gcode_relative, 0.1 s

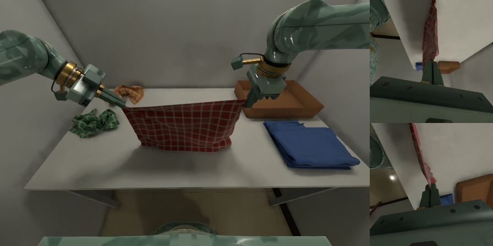R 476 -216 285, 13 0 -99, 99 1 13, 2. L 474 215 288, 11 -64 -76, 99 -2 16, 2. Base. Head 0 49. Camera 151 0 554, 66 0 -75, 0 -100 0

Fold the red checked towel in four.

T1 G91 G1 X9.0 Y0.0 Z-8.7 A0.0 B0.0 C0.0 S0.0
T2 G91 G1 X9.4 Y-0.3 Z-8.6 A0.7 B0.1 C-0.1 S0.0
